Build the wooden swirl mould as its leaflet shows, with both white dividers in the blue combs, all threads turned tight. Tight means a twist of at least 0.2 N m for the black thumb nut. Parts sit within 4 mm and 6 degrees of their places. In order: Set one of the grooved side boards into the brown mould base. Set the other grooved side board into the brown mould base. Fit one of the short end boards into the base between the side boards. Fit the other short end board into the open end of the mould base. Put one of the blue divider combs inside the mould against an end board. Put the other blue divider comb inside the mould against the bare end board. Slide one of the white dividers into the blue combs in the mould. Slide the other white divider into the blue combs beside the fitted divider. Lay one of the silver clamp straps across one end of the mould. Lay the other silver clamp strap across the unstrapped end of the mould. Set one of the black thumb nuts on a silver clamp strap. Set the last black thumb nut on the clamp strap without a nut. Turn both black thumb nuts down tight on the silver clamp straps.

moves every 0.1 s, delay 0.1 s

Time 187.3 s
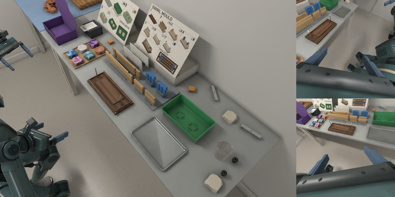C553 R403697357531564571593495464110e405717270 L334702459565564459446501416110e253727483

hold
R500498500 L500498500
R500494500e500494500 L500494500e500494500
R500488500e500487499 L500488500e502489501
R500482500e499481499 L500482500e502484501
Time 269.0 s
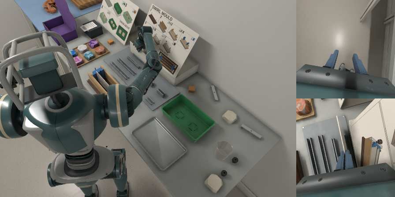C553 R484743541477592531578499562002e506699449 L315737448484594531587499549045e282685369

R489463483
R482469471
R478478462
R475484458499500500500
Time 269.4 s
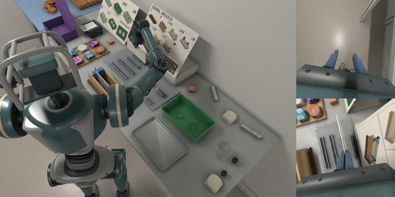C553 R477730529477592531578499562002e516697444 L315737448484594531587499549045e282685369

R474487456498500499500
R473487457
R473487457
R473487456
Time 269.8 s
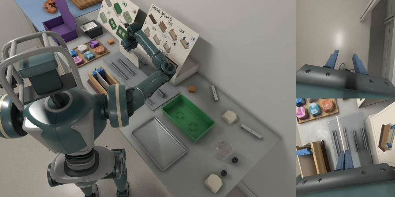C553 R466725510478593530578499562002e523697439 L315737448484594531587499549045e282685369

R473487456498500500500
R473487457e504492498
R473487457498499499500e502492500
R473487456
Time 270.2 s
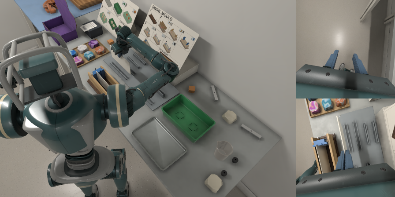C553 R455720491479594528578499562002e525694437 L315737448484594531587499549045e282685369

R472486456
R472488458499500500500
R476500463
R481511470498500500500
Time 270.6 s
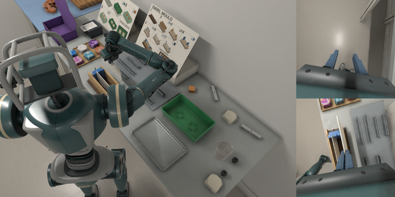C553 R444716473480594528578499562002e522693440 L315737448484594531587499549045e282685369

R489516482
R496514494
R499509499
R500503500
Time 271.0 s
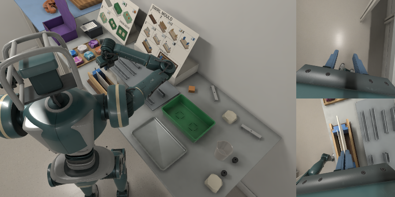C553 R441722469480594526578500562002e521695440 L315737448484594531587499549045e282685369

hold
hold
R500502500
R500505499
R500508499
